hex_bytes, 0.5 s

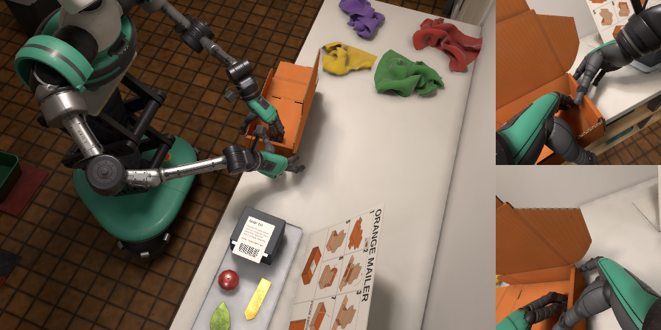R 101 1220 829, 20 55 81, 85 31 -42, 96, tips 25 -19 120, 20 100 126, 4 132 119, -11 52 123, -18 34 83. L 38 1240 889, -15 95 -26, -91 -3 42, 96, tips 16 9 123, 19 -98 126, 4 -107 125, -13 -107 122, -28 -104 102. Base. Camera 2073, 0 84 54, 100 0 0

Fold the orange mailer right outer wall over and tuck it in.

8088018188008008000008008008008008008008008008008008008008008008008487FB81F80080080004680080080081F812807800800800800800800800800800800800800
